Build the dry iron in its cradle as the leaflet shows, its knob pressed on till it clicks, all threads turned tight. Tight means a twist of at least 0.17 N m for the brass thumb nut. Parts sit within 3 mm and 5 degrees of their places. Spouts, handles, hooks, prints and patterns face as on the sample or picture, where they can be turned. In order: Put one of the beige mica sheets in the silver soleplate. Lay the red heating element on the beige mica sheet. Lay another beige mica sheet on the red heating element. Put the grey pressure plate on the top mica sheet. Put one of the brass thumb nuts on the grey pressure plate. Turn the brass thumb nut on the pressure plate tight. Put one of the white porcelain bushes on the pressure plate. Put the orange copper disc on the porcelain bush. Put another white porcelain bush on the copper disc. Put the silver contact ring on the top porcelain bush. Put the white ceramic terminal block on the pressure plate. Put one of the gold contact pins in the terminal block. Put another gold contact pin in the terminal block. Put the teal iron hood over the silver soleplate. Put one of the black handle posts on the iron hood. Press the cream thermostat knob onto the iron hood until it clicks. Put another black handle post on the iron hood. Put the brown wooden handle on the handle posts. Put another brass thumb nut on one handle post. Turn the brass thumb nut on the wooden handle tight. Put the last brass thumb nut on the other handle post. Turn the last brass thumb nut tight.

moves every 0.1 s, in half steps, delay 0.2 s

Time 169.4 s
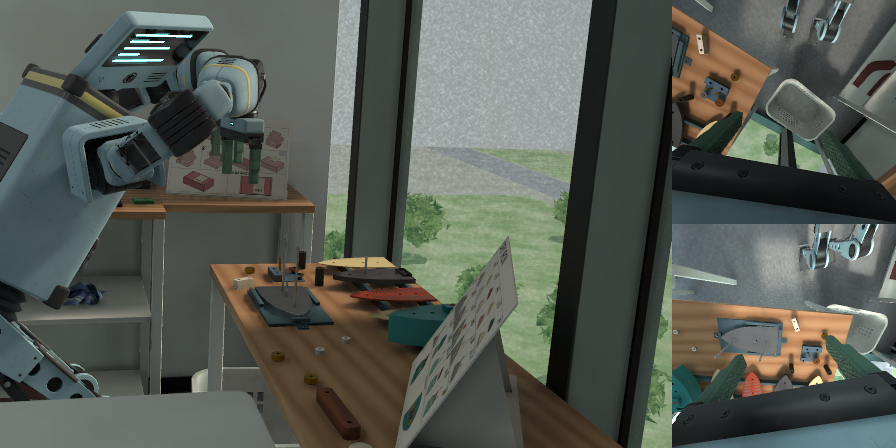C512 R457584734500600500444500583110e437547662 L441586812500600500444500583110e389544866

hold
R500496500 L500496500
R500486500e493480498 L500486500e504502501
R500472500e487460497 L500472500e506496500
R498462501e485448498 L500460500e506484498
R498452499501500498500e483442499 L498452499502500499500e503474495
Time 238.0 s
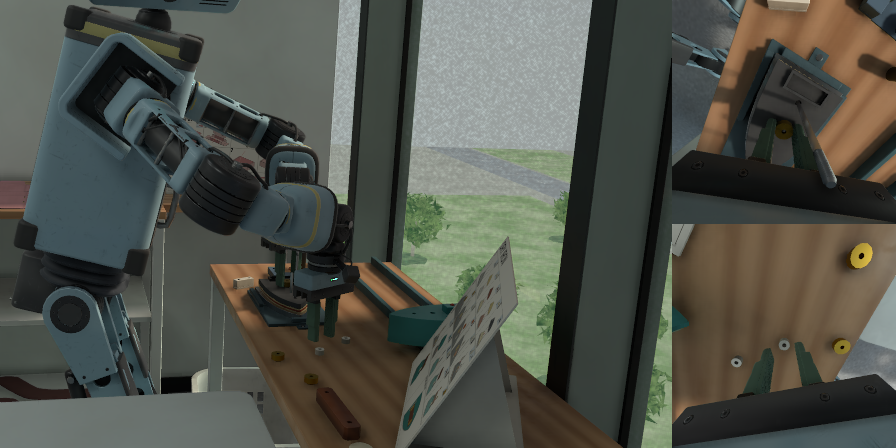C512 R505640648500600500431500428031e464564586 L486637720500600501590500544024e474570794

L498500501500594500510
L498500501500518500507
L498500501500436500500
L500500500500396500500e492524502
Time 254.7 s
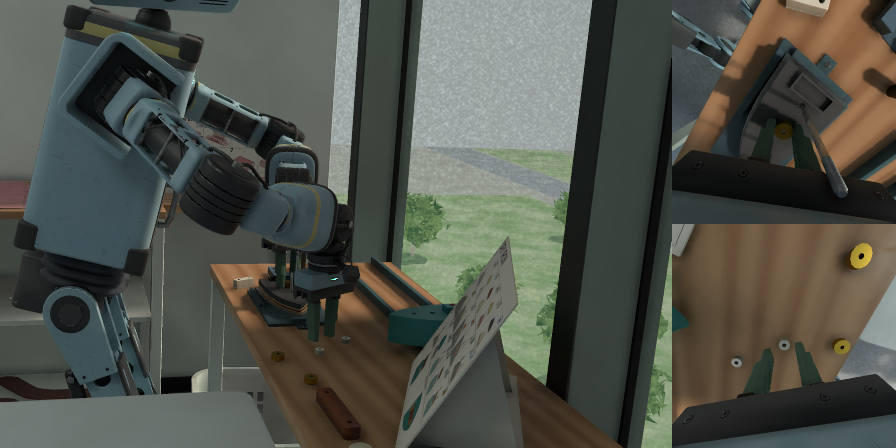C512 R505640648500600500431500428031e464564586 L486638720500600501571499570023e474571794

L500502500500610500500
L499500498500610500500
L498500499500600500510
L498500499500550500508
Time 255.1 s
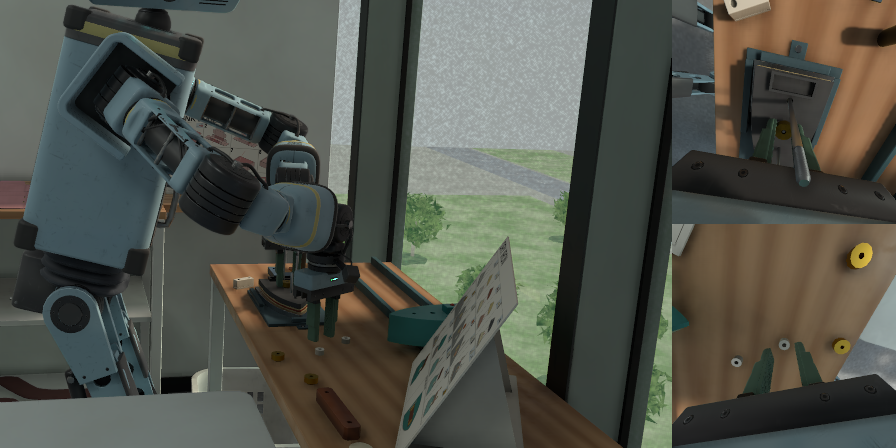C512 R505640648500600500431500428031e464564586 L486638720500600501599500515022e476566794

L500500500500496500500
L502500499500470500500
L501500502500464500500
L500500500500462500500
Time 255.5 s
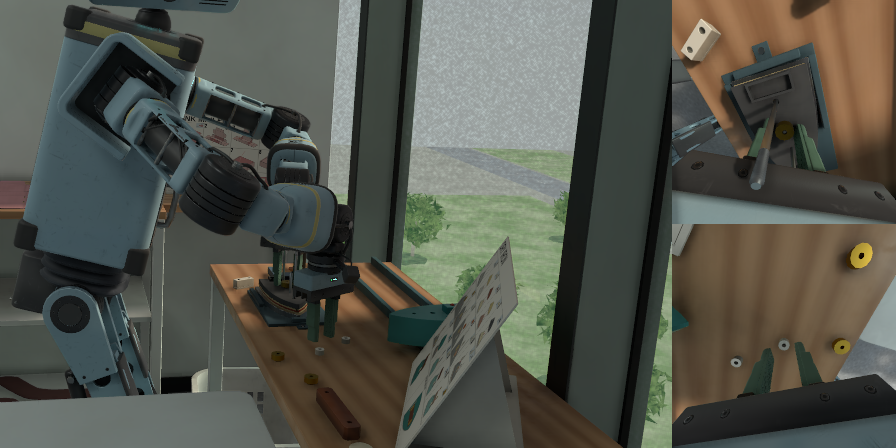C512 R505640648500600500431500428031e464564586 L485638720499600501597501476030e477564793

L500500500500458500500e498504501
L500500500500432500500
L500500500500406500500
L501500502500392500500
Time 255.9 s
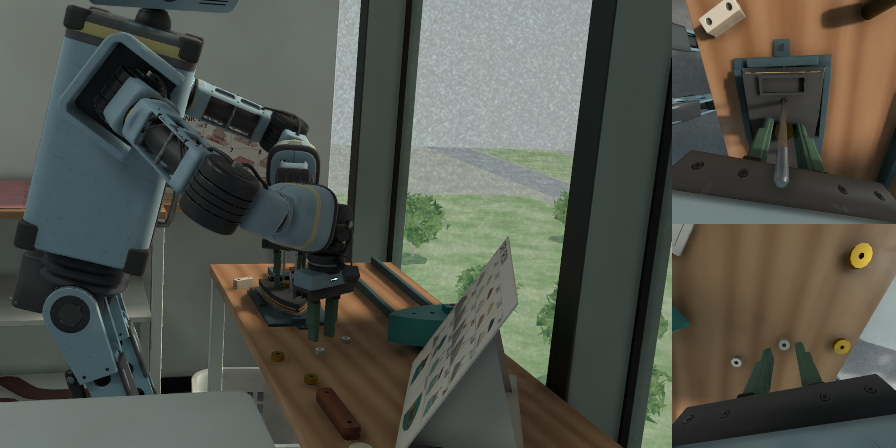C512 R505640648500600500431500428031e464564586 L486638720499600501600501506030e476566794

L502500501500404500484
L500500500500484500500e501500498
L499500498500566500500
L502500499502604499500
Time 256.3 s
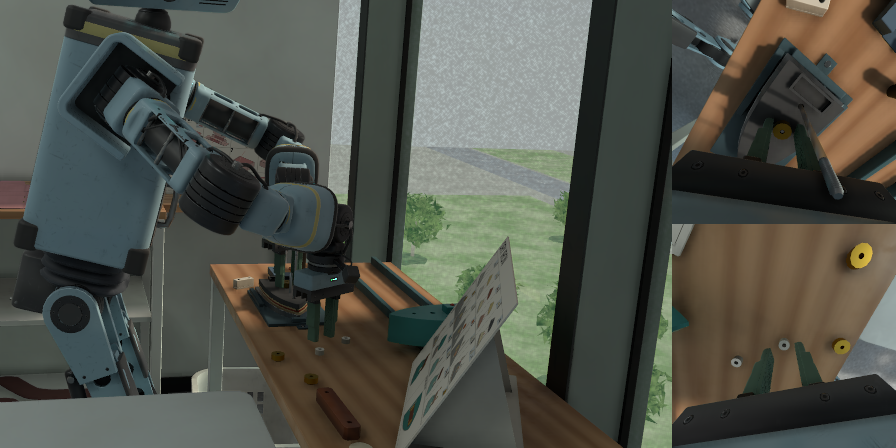C512 R505640648500600500431500428031e464564586 L486638720499600501571500570029e474572794

L500500500500610500500
L500500500500490500500
hold
hold
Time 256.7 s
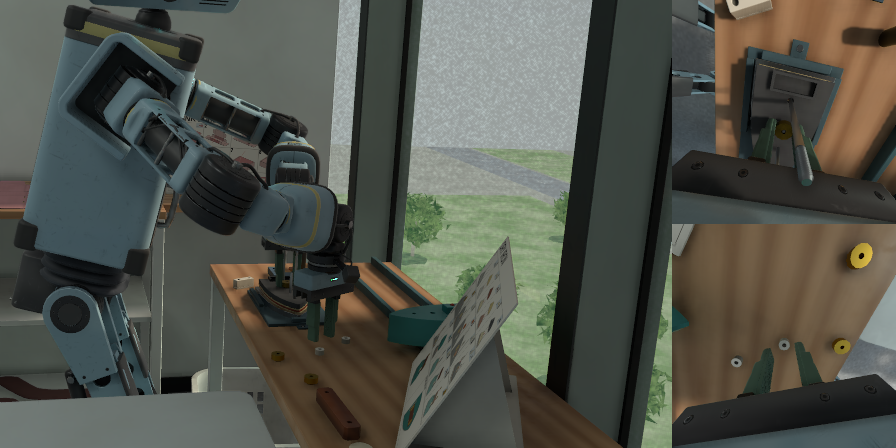C512 R505640648500600500431500428031e464564586 L486638720499600501599501516024e476567794

hold
hold
L500500500500544500500
L500500500500578500490e512474497
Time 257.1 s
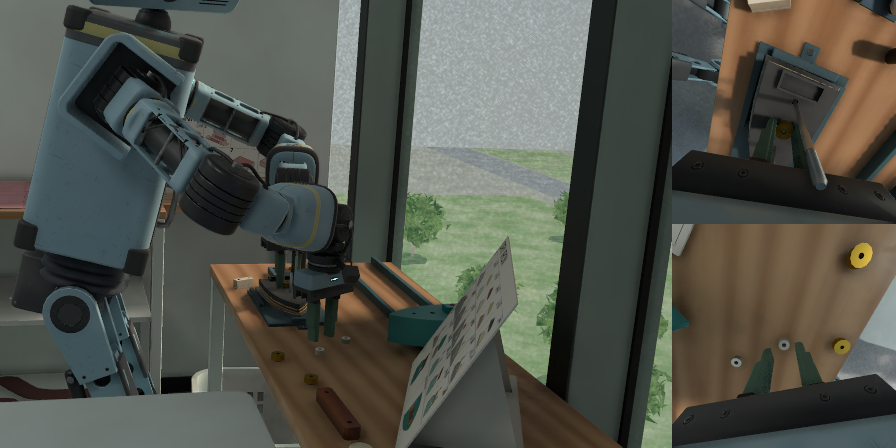C512 R505640648500600500431500428031e464564586 L486638720500600501592500540022e475569794

L500500500500560500490
L500500500500524500500
hold
hold
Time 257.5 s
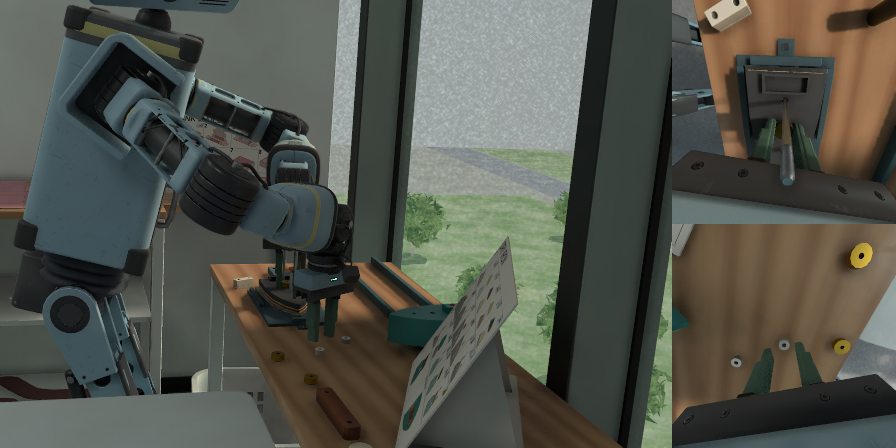C512 R505640648500600500431500428031e464564586 L486638720499600501600501505024e476566793

hold
hold
L500500500500542500500
L500500500500576500500
L500500500500556500500
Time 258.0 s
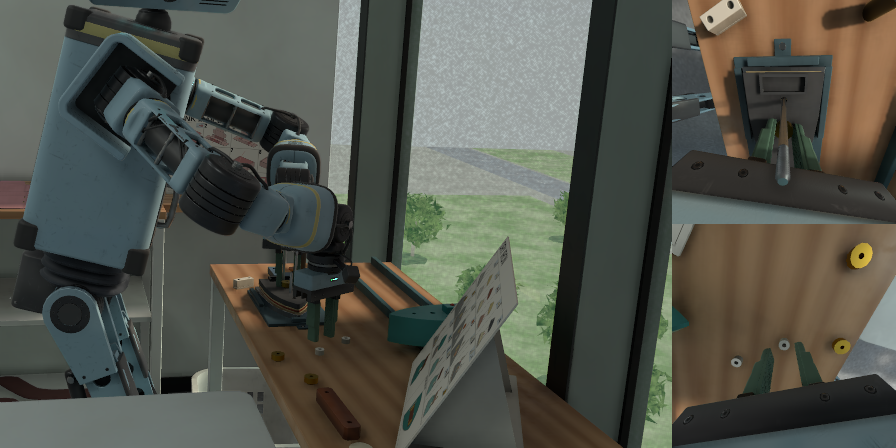C512 R505640648500600500431500428031e464564586 L486638720499600501600501499024e477566793

L498500501500520500500
hold
hold
L498500499500456500510
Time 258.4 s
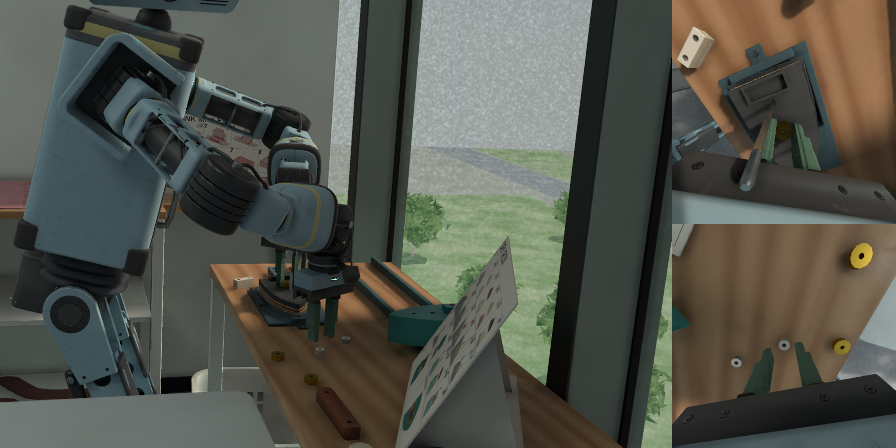C512 R505640648500600500431500428031e464564586 L486638720499600501594501467022e477563793

L499500498500410500508e492518502
L500500500500394500500
L501500502500392500500
L501502502500392500500
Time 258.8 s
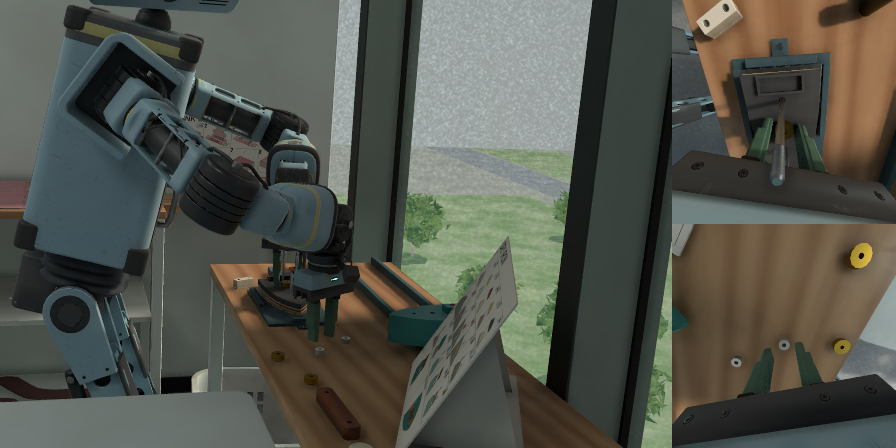C512 R505640648500600500431500428031e464564586 L486638720500600501600500509030e477565793

L502500499500406500484
L500500500500476500500e500502500
L500500500500550500500
L500500500500586500500
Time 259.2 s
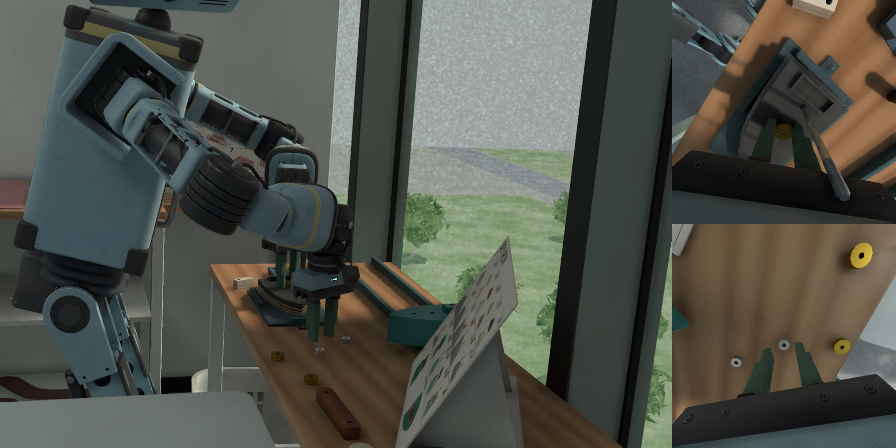C512 R505640648500600500431500428031e464564586 L486638720499600501571499570024e474572794

L500500500500584500500
L500500500500554500500
hold
L502500499500506500500
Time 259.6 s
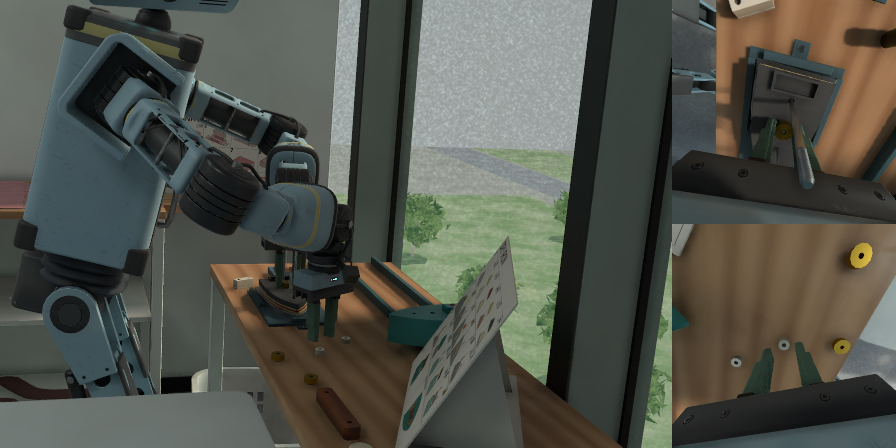C512 R505640648500600500431500428031e464564586 L485638720499600501597500523024e476568794

hold
hold
R500518500 L502500499500502500510
R500532500 L502500499500502500509
R500534500
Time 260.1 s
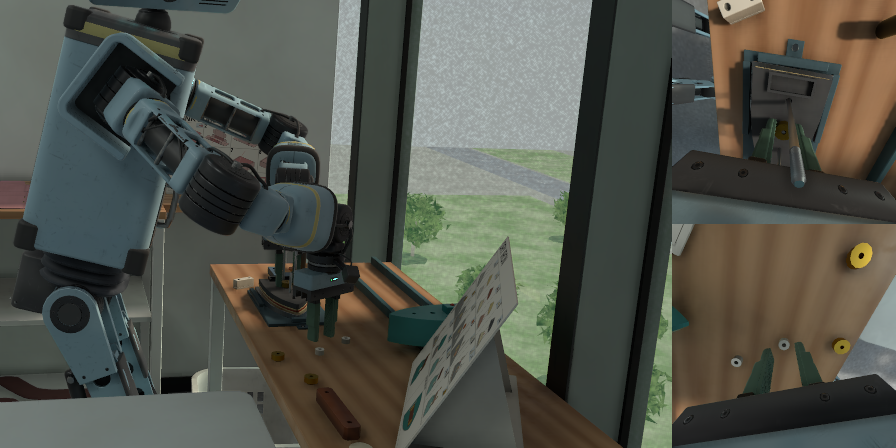C512 R505640648500600500431500428031e464564586 L485638720499600501598501519023e476567794

R500524500
R498514501 L498500501
R500504500
hold
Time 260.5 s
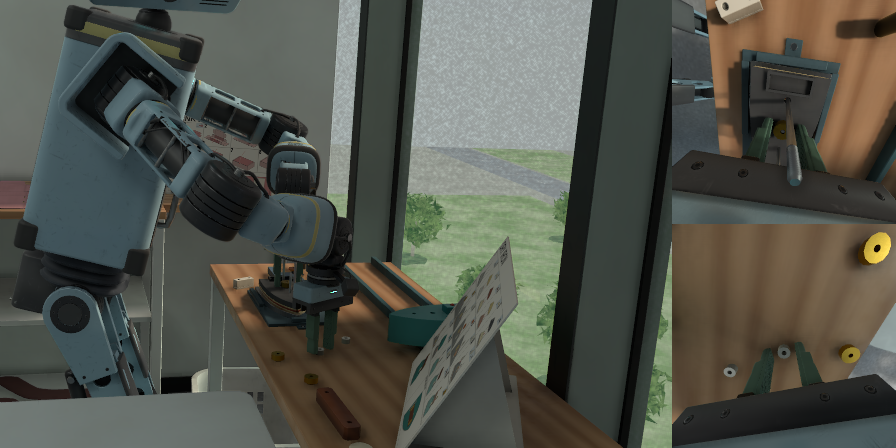C512 R505647648500600500431500428031e464566587 L486638720499600501598501518032e476567794

R500498500500500500480
hold
R500500500
hold
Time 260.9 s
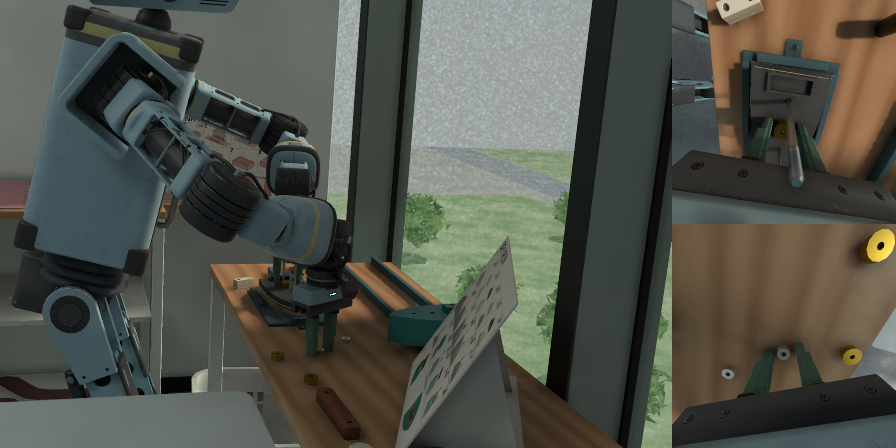C512 R505647648500600500431500428025e464567587 L486638720499600501598501518032e476567794

hold
R500500500500500500494
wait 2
R499472502 L500474500
R498440509 L500446500
R494420523500504500500 L500428500e512456507
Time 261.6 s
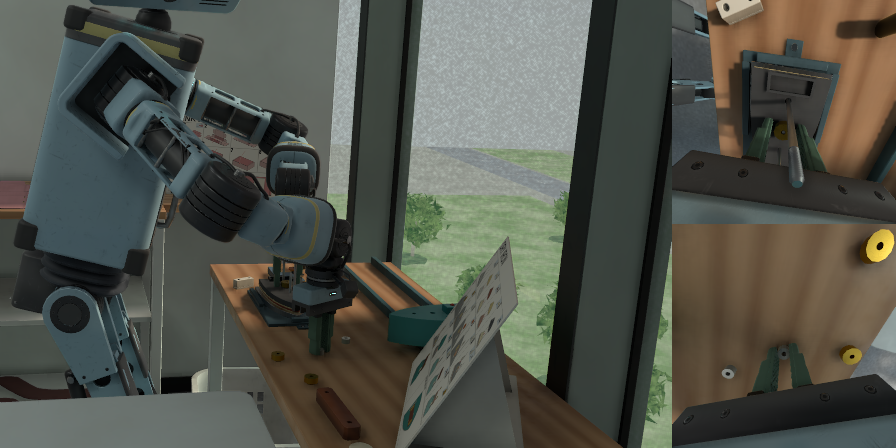C512 R505646648500600500431500428016e464567587 L485638720499600501598501518032e476567794

R488414539500506500500 L500422500
R484416554500506500500 L500416500
R481426566501508502500 L499418502
R480434576501510502500 L500422508500508500500
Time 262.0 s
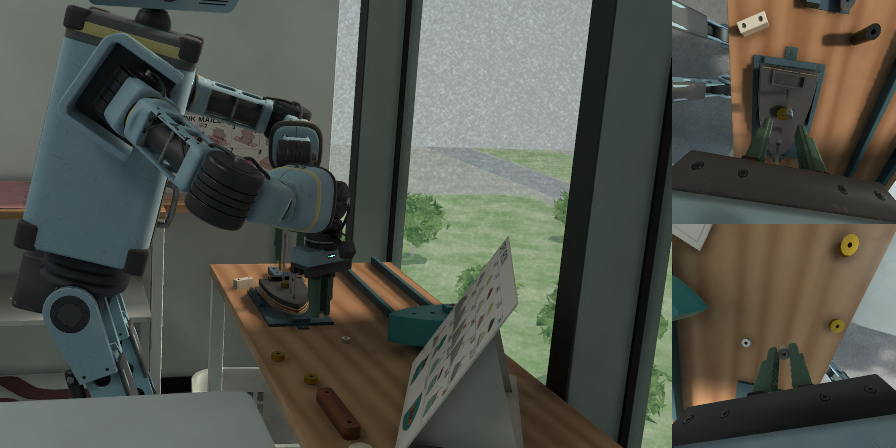C512 R503629655501600500429501430016e466562586 L486621720499600501598500518032e478559795

R478440583500512500500 L501432518500516500500
R474446586498512501500e557500563 L501456539500524500500
R474452591500512500500e558498573 L503478562500532500500
R474460592500512500500 L503498578500534500500
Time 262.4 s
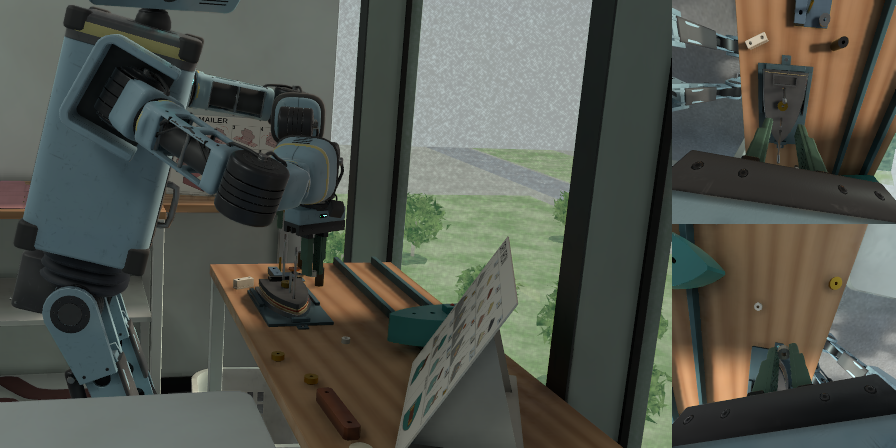C512 R498614671500600500423501436016e475562595 L486605722500600501600500510032e479550797

R473468595501512502500 L503508584500534500500
R473474597501512502500e549494594 L502518587502534499500
R475484594500512500500e545482593 L502524587502534499508
R475510588500512500500e530498585 L503530591500536500500
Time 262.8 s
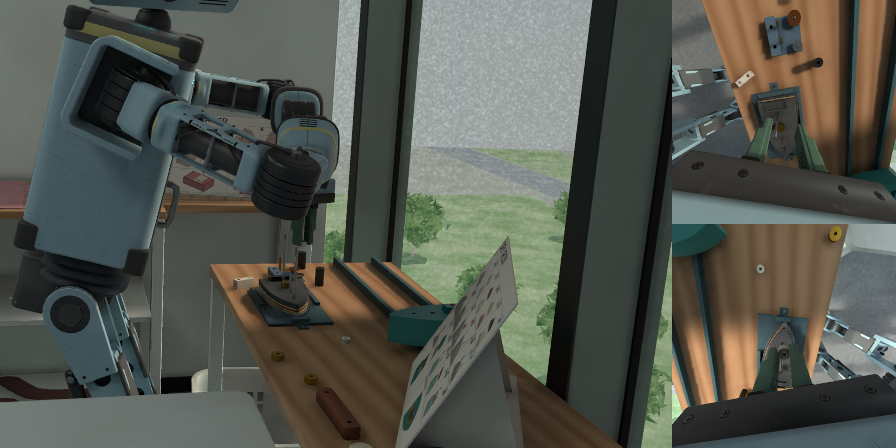C512 R492606692500600500418500443016e487563613 L486605739499600501599501484032e474548813

R479540572502510499500 L503536591500536500500
R489570541 L502544589500534500500e443502562
R497586513 L503552584500534500500
R502574499 L503558578502532499500
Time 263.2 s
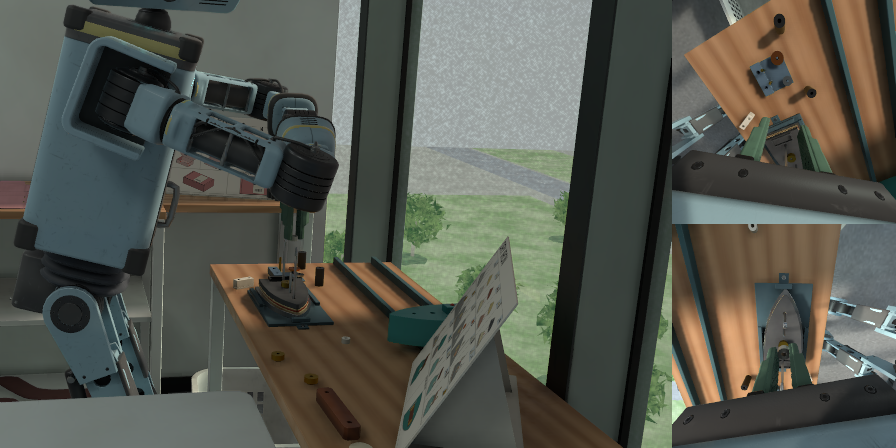C512 R487610710500600500414500450016e494563631 L487612759499600501591501459040e462549829

R501552498500500500500 L502568572502532499500
R499526498 L502574560500530500500
R498510501 L500580546500526500500
L501566527500518500500
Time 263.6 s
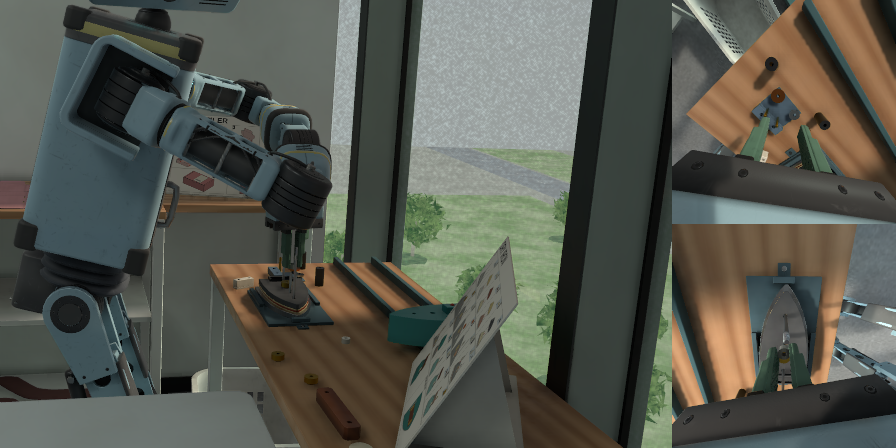C512 R487625710500600500413500450016e491571632 L487626776499600501578501438040e451551839

L501546510499510498500
L501524502
L498508501500502500500
hold
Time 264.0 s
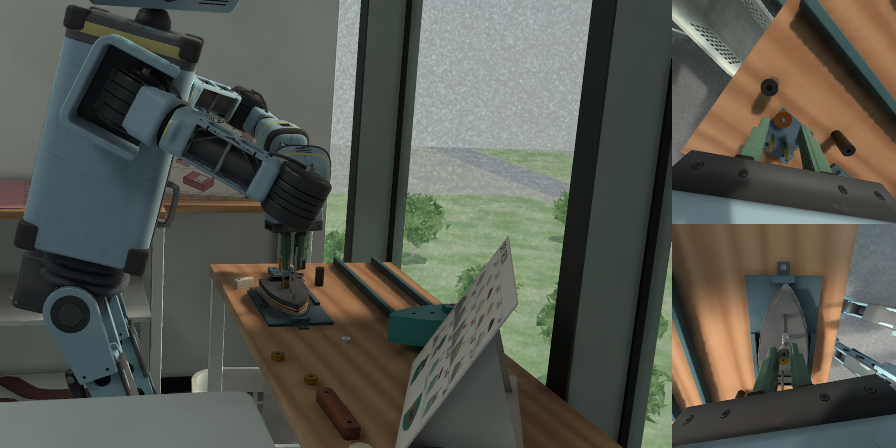C512 R487625710500600500413500450016e491571632 L487639781499600501570501429040e447557840

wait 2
R502502499
R501504498
R501508498
R500510500
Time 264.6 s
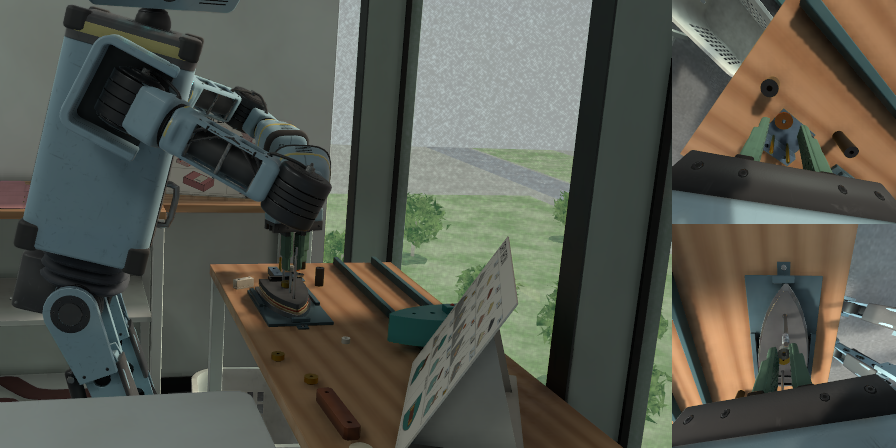C512 R487625710500600500413500450016e491571632 L487639781499600501570501428040e447557840

R500510500
hold
hold
hold
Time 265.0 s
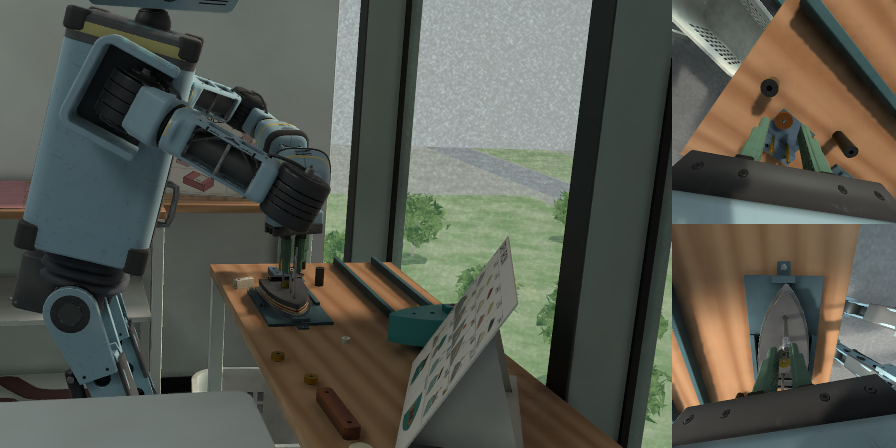C512 R487627710500600500413500450016e491572632 L487639781499600501570501428040e447557840

R500526500500502500500 L500510500
R500548500 L499518498
R500548500 L499524498
R500534500 L500524500e507504494
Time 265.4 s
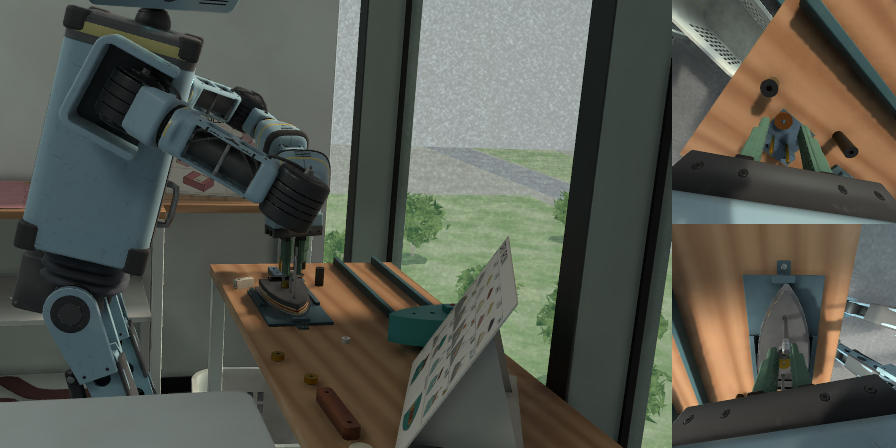C512 R487629710500600500413500450016e490573632 L487640781499600501570501428040e447557840

R500520500 L498520501
L501514502
hold
hold
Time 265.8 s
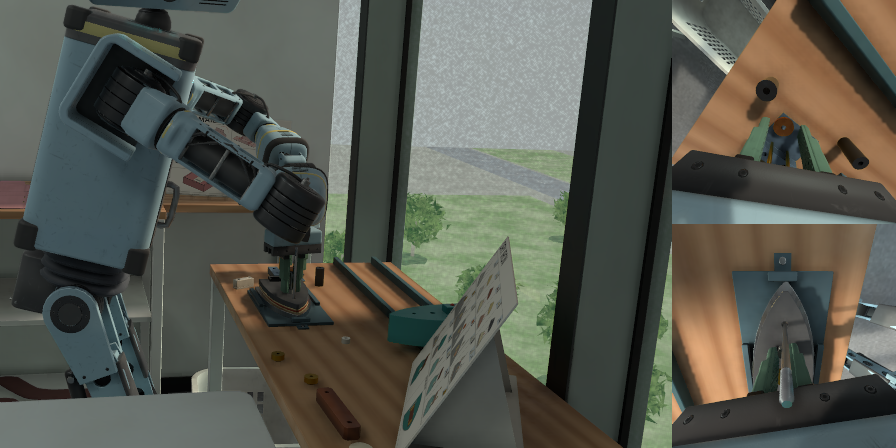C512 R487637710500600500413500451016e488577632 L487645781499600501570501428040e448559839

hold
R500500500500500500510 L499500498500500500481
R500500500500500500509
L500500500
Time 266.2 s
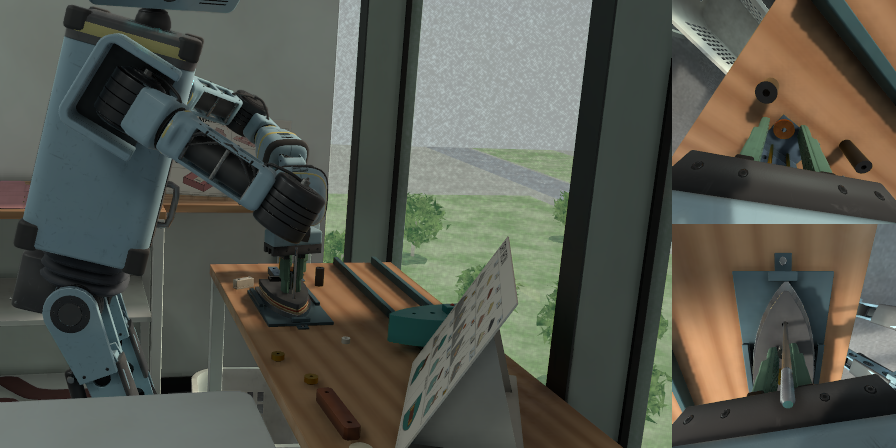C512 R487637710500600500413500451016e488577632 L487646781499600501570501428040e448559839

hold
hold
L500500500500500500494
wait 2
R500476500
R500448500 L502494499
R500428500 L501470498500506500500
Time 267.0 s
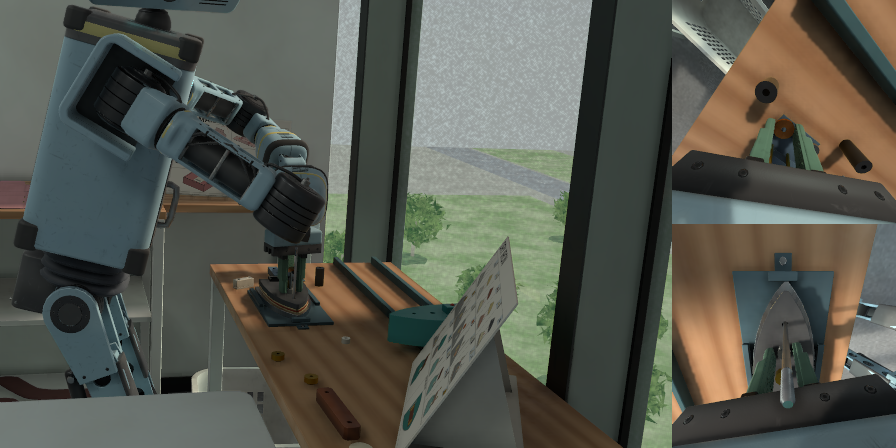C512 R487637710500600500413500451025e488577632 L487646781499600501570501428026e448559839

R499420498 L504446491500514500500
R500416500 L512434468502534499500
R501420496 L521436442502556499500
R509426479e514456484 L527448420501564502500
